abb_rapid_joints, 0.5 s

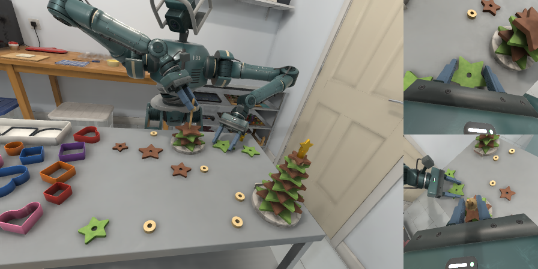R joints 129 33 -115 123 -92 34 42, 423 18 968, 40 59 -70, 82 -57 0, 26. L joints 106 67 -123 131 -126 31 40, 435 157 817, 52 -49 -70, -69 -72 0, 63. Torso joints 255. Base. Camera 1021 -86 1205, -84 22 -50, 17 98 15
T_ROB_R: MoveAbsJ [128.9,33.3,-114.5,122.9,-92.4,33.6,42.0], vmax, fine, tool0;
T_ROB_R: g_MoveTo 26.3;
T_ROB_L: MoveAbsJ [105.5,66.7,-122.9,131.4,-126.2,31.5,39.5], vmax, fine, tool0;
T_ROB_L: g_MoveTo 62.5;
Set_torso [255.5];
Set_base [0.0,0.0,0.0];

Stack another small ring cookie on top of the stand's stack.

T_ROB_R: MoveAbsJ [119.8,31.7,-119.4,125.4,-116.1,31.0,57.6], vmax, fine, tool0;
T_ROB_R: g_MoveTo 23.6;
T_ROB_L: MoveAbsJ [105.7,66.7,-122.9,131.4,-126.0,31.5,39.4], vmax, fine, tool0;
T_ROB_L: g_MoveTo 55.8;
